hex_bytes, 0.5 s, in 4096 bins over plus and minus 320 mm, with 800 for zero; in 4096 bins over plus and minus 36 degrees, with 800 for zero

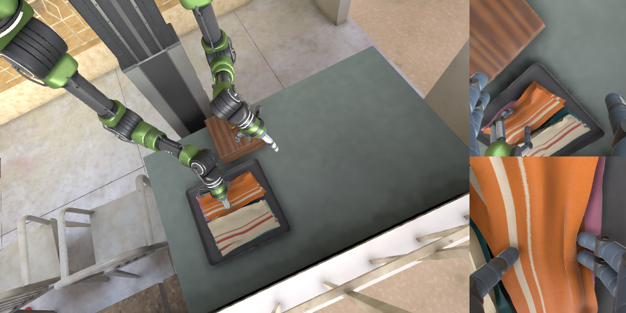R -257 1058 276, 0 100 0, -36 0 93, 65, tips 0 -41 145, 12 40 146, -12 41 146. L -103 890 426, 0 100 0, 91 0 -42, 126, tips 0 75 145, 12 -74 147, -12 -74 147. Base. Camera 1081, -19 90 38, 98 20 0

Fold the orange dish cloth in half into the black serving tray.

8028208018008008006308007E180680081780280081B805800800800800800800000800800800800800800800800800800800800
